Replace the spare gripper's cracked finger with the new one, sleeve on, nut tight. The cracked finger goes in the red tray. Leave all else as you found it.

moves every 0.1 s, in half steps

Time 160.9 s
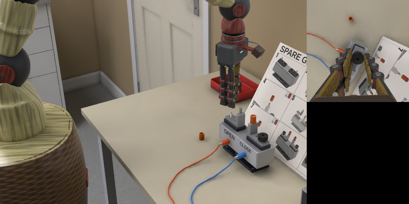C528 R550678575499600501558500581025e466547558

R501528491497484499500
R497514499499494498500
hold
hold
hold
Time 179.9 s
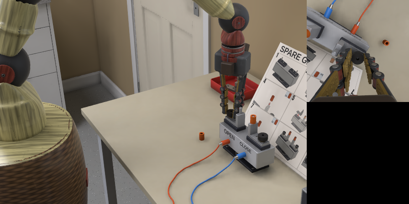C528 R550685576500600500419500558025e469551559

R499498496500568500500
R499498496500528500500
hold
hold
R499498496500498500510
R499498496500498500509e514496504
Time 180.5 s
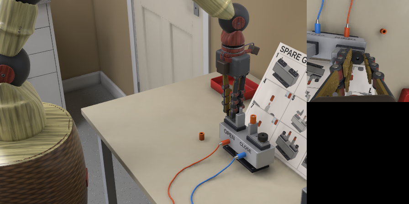C528 R550685576500600500441500580025e469551559

R499498496500494500500
R499496496500484500500
R499498496500446500500
R497496497500408500500
R496496499500388500500
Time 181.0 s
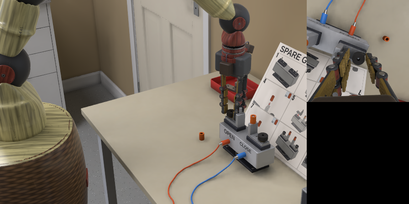C528 R550685575500600500422500563034e469550559

R497496499500386500500
R497496499502386499500
R499496498502386499500
R499496496502386499500
R497496497500384500500
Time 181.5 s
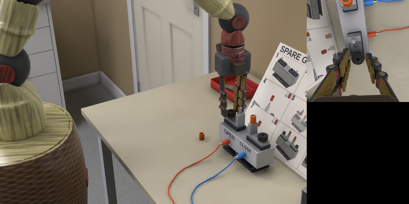C528 R550685575500600500406500466034e469550559

R497496499500384500500
R497496499500386500500
R499498498500386500500
R499498498502386499500
R497498499502386499500
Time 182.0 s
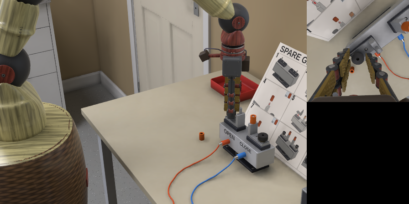C528 R550685575500600500491500400034e469550559

R497496497500384500500
R497496497500384500500
R499496498500386500500
R499496498500386500500
R497496499500384500500
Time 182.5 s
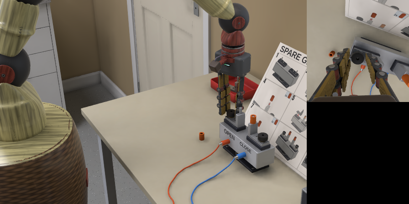C528 R550685575500600500581500442034e469550559

R497496499502384499500
R497498499502386499500
R499498496500386500500
R499496496500386500500
R497496499502386499500
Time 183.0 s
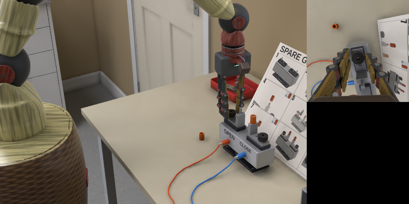C528 R550685575500600500592500540034e469550559

R497496499502386499500
R497496499500384500500
R499496498500392500500
R499498498500432500500
R497498497502474499500
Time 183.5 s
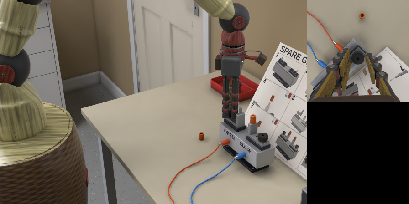C528 R550685575500600500525501597034e469551559

hold
R497496497500500500500
hold
hold
R499496498500502500487
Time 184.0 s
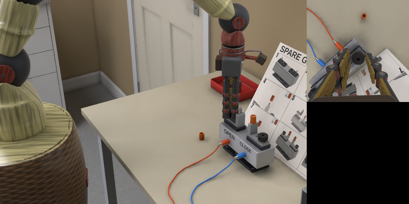C528 R550685575500600500523500597034e469551559

hold
R497496499502502499500
R497496499502504499500
R497496499500508500500
R497496497500518500500
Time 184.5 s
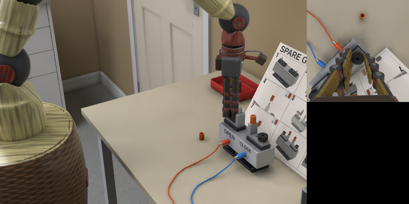C528 R550685576500600500526500596025e469550559

R497496497500554500500
R497496497500590500494
R497496497498610501500
R497496497498614501500
R497496497498614501500
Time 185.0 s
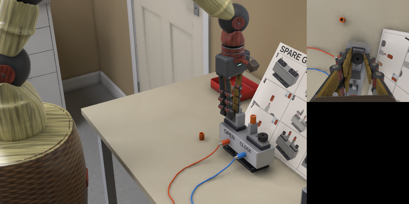C528 R550685575500600500585500552025e469550559

R497496497500614500500
R497496499500614500500
R497496499501614502500
R497496499501614502500
R497496499500614500500
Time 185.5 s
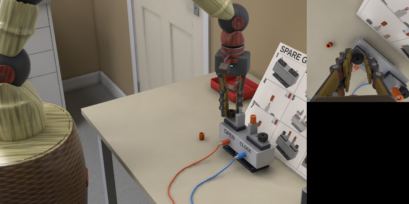C528 R550685575501600500589500454025e469550559

R497496499500614500500
R497496499501616502500
R497496499501616502500
R497496499500614500500
R497496499500614500500
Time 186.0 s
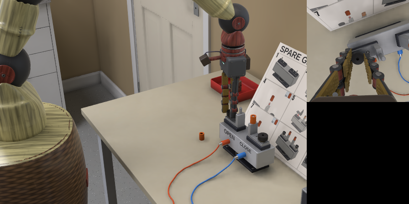C528 R550685575500600500506500400025e469550559

R497496499500614500500
R497496499500614500500
R499496498500614500500
R499496498500614500500
R499496498500614500500
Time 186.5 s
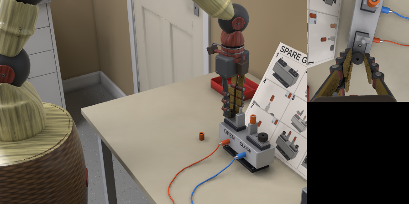C528 R550685575500600500418500443025e469550559

R499496498500614500500
R499496498500614500500
R499496498500614500500
R499496498500616500500
R499496498501616502500
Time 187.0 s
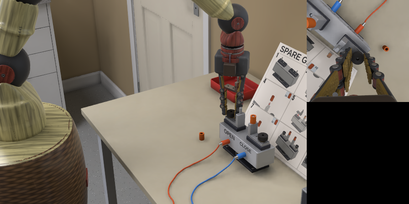C528 R550686575501600500409501541025e469550559

R499496498501606502500
R499496496500568500500
R499496496500528500500
hold
hold
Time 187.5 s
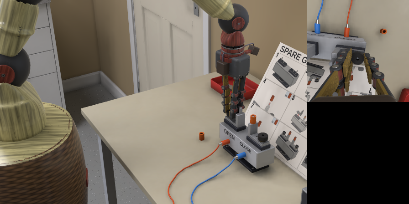C528 R550686576500600500441500581025e469551559

R499496496500498500510
R499496496500496500509
R499496496500494500500
R499496496500484500500
R497498499500450500500
R496498499500414500500
